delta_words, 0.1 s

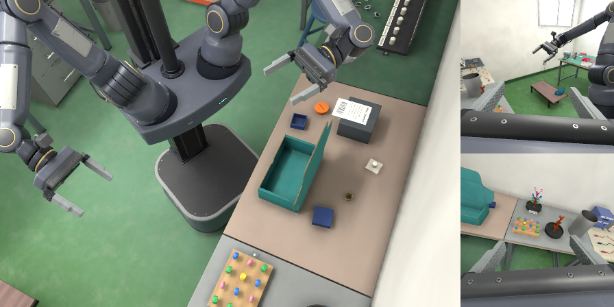R -412 815 384, 76 47 -44, -31 -33 -89, 110. L 46 749 620, -87 10 -48, -48 8 88, 110. Base. Camera 1179, -9 86 50, 99 10 0

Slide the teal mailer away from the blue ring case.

R right 52 down 26 near 28 tipaway 2 cw 1 tipleft 7 L right 0 tipaway 0 B500500500
